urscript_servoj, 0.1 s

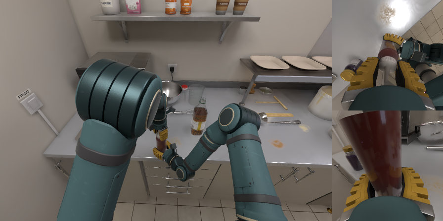R joints 0 67 5 123 -30 -74 153, 533 52 63, 75 63 -17, 65 -76 2, 51. L joints -51 45 -46 105 17 46 128, 522 52 193, 0 -2 -100, -79 -61 1, 34. Torso joints 188. Camera 94 3 714, 76 3 -65, 4 -100 0
servoj([-0.0026, 1.1773, 0.0855, 2.1459, -0.5205, -1.2932, 2.6676]) # right
rq_move(106) # right
servoj([-0.8952, 0.7937, -0.8103, 1.8321, 0.3038, 0.8061, 2.2391]) # left
rq_move(154) # left
set_torso([0.188])

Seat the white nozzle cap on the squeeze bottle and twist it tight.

servoj([0.0016, 1.1777, 0.0869, 2.1435, -0.5252, -1.2909, 2.6777]) # right
rq_move(134) # right
servoj([-0.8886, 0.7989, -0.8092, 1.8349, 0.3022, 0.8062, 2.2347]) # left
rq_move(189) # left
